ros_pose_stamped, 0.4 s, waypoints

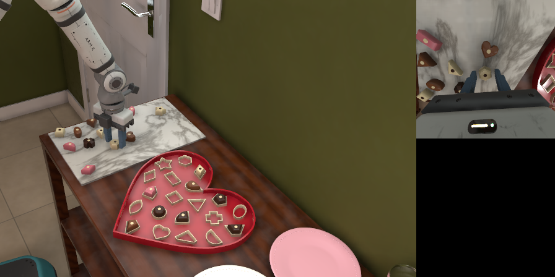R 508 67 812, 1 0 -100, 56 -83 0, 41. Base. Camera 270 -938 1657, 38 68 -63, 90 -43 8
pose: {position: {x: 0.5080, y: 0.0667, z: 0.8123}, orientation: {x: -0.956, y: -0.294, z: -0.003, w: 0.000}}
gripper: {position: 0.0414}
base: {forward: 0.0000, left: 0.0000, turn_left: 0.000}

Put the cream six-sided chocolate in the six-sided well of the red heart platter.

pose: {position: {x: 0.5081, y: 0.0667, z: 0.8108}, orientation: {x: -0.956, y: -0.294, z: -0.003, w: 0.000}}
gripper: {position: 0.0264}
base: {forward: -0.0001, left: 0.0000, turn_left: 0.000}
